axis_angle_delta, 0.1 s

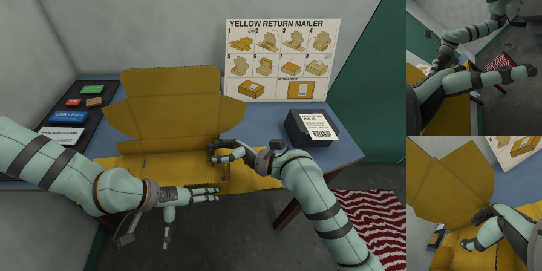R 487 -22 897, -11 99 -8, 94 8 -34, 42, tips 12 12 104, 18 66 105, 3 67 105. L 372 41 814, 6 -19 -98, -28 94 -20, 81, tips 92 13 55, 22 -120 81, 1 -129 86. Base. Head 0 35. Camera 191 0 1286, 67 0 -74, 0 -100 0

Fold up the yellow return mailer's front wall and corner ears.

right position: -0.1 -0.2 -1.0; rotation: 0.40 -0.79 0.46 3.8; gripper: 4.4; thumb: 0.1 0.1 0.0; index: 0.0 -0.1 0.0; middle: -0.7 0.5 0.0
left position: 0.2 0.0 -0.1; rotation: -0.11 0.40 0.91 0.8; thumb: 0.0 0.0 0.0; index: 0.1 0.0 0.1; middle: 0.2 0.1 0.1
